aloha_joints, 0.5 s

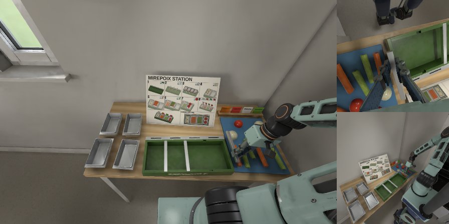R joints 91 34 53 130 -24 39 -21, 293 -186 971, 3 24 -97, -1 97 24, 15. Torso joints 443. Base. Camera -1 134 1578, 67 -1 -74, -1 -100 0
[1.587, 0.591, 0.927, 2.274, -0.417, 0.676, -0.368, 0.11, 0.443, 0.000, 0.000, 0.000]

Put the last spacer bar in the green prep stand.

[1.589, 0.592, 0.927, 2.273, -0.417, 0.677, -0.371, 0.00, 0.443, -0.014, 0.074, -0.003]
